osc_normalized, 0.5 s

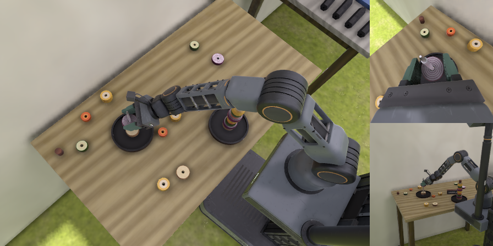R 641 256 131, 55 62 -56, 75 -66 0, 49. Base. Camera 332 453 1000, 17 -33 -93, -78 -62 8

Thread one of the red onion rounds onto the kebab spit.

[-0.005, -0.001, -0.397, 0.000, 0.000, 0.000, 0.02, 0.000, 0.000, 0.000]
